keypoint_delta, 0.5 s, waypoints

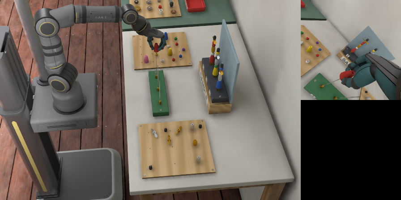R -4 1083 1282, 0 100 0, 100 0 8, 15, tips 14 24 105, 20 53 105, 5 51 106. Base. Camera 1286, -2 74 67, 100 3 0

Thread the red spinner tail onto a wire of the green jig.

R500509499514501501484501499t501505499i500498500m500497499 B500500500
